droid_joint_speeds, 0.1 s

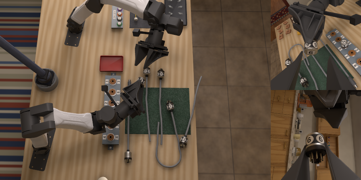R joints 21 6 134 -59 61 73, 436 -24 1038, 62 77 14, -36 13 92, 30. L joints 12 31 60 76 28 70, 427 45 1073, -8 -89 -45, -78 34 -52, 45. Camera 523 -541 2390, -7 34 -94, 98 19 0

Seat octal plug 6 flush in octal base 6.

[0.00, 0.06, 0.04, -0.27, 0.02, 0.03, 0.73, 0.08, -0.04, 0.24, -0.51, 0.06, 0.81, 0.40]
